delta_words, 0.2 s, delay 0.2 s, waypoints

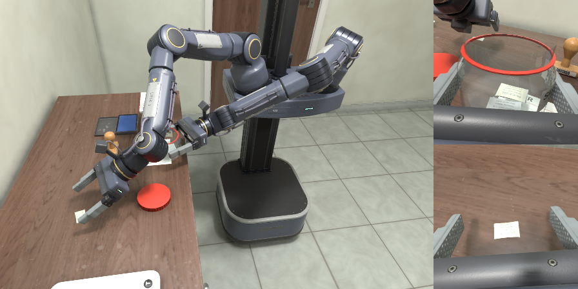R -318 582 478, -76 52 -39, -45 0 89, 101. L -139 566 696, -83 9 -55, -55 0 83, 95. Camera 630, 2 63 78, 100 -3 0

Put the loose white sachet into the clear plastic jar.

R left 7 down 25 near 5 tipaway 0 close 47 L right 0 tipaway 0 close 9
